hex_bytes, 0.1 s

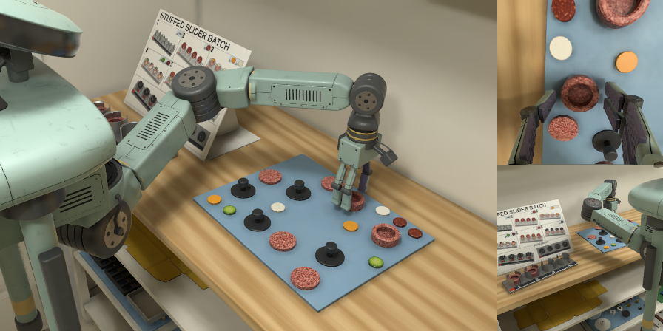R 251 719 1002, 0 100 0, -70 0 -71, 72. Base. Camera 757, 1 54 84, 100 -2 0

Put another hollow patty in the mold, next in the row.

80280180580F8137FE8A0800800800
